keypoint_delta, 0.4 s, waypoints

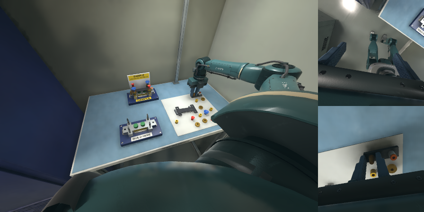R 235 454 559, 0 100 0, 96 0 29, 23. L -332 142 20, 0 100 0, 82 0 57, 110. Base. Head -34 46. Camera 478, 0 71 70, 100 0 0

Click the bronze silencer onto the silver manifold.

R499500500524500507480499493 B500500500 E501500
